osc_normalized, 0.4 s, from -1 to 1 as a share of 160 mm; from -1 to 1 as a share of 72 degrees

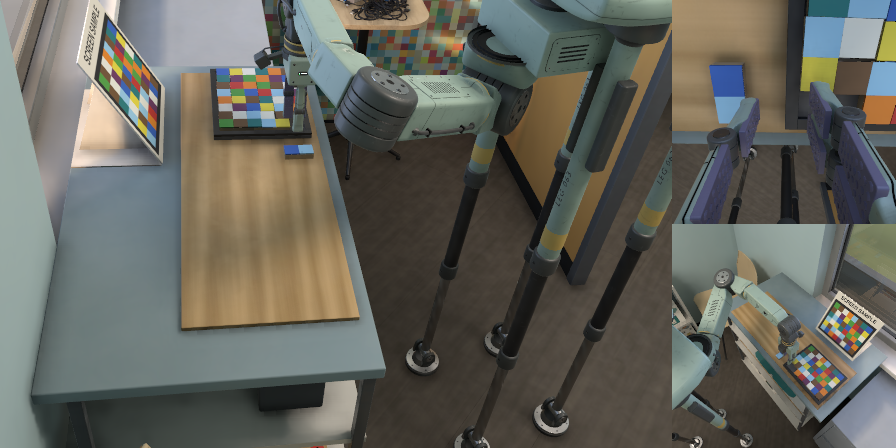R 516 -211 68, 0 -1 -100, -19 -98 0, 38. Base. Camera 943 936 879, -32 -68 -66, -93 35 9

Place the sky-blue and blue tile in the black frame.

[0.044, 0.247, -0.070, 0.000, 0.000, 0.000, 0.37, 0.000, 0.000, 0.000]
